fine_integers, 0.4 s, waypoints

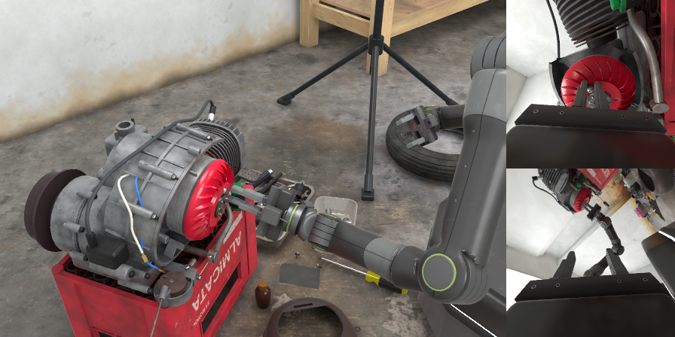R 456 -37 315, -21 95 23, -67 3 -74, 58. L 438 551 405, 86 48 19, -6 47 -88, 13. Camera -332 1044 1117, 67 -47 -58, -60 -80 -4
45636,-3652,31521,-13402,3340,7842,5829,43820,55054,40489,-10152,9594,-5093,1321

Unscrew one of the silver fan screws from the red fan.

45645,-3648,31513,-13397,3338,7843,5829,43726,54994,41116,-13942,4938,-11828,852
